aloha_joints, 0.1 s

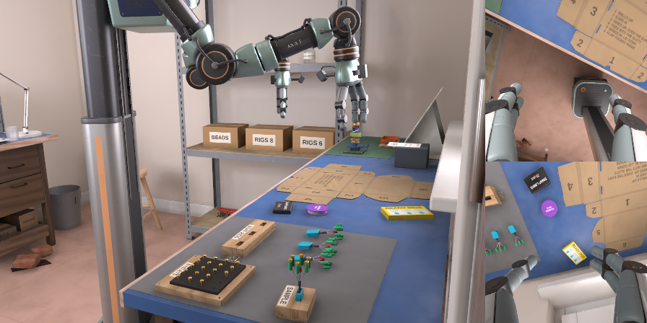R joints 28 -5 83 -4 -104 -57, 581 -202 242, 12 1 -99, 53 84 7, 81, tips 0 -53 146, 12 44 146, -12 44 146. L joints 3 18 110 20 -111 97, 420 313 208, 0 0 -100, 0 -100 0, 126, tips 0 75 145, 12 -74 147, -12 -74 147. Torso joints 830. Base. Camera 383 -1301 389, -7 97 -22, 100 6 -3
[0.048, 0.316, 1.916, 0.341, -1.946, 1.684, 1.00, 0.000, 0.075, 0.145, 0.012, -0.074, 0.147, -0.012, -0.074, 0.147, 0.487, -0.082, 1.454, -0.065, -1.823, -0.990, 0.64, 0.000, -0.053, 0.146, 0.012, 0.044, 0.146, -0.012, 0.044, 0.146, 0.830, 0.000, 0.000, 0.000]

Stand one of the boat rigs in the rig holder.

[0.048, 0.316, 1.915, 0.341, -1.945, 1.684, 1.00, 0.000, 0.075, 0.145, 0.012, -0.074, 0.147, -0.012, -0.074, 0.147, 0.446, -0.054, 1.485, -0.036, -1.799, -0.836, 0.50, 0.000, -0.045, 0.146, 0.012, 0.032, 0.146, -0.012, 0.032, 0.146, 0.830, 0.000, 0.000, 0.000]
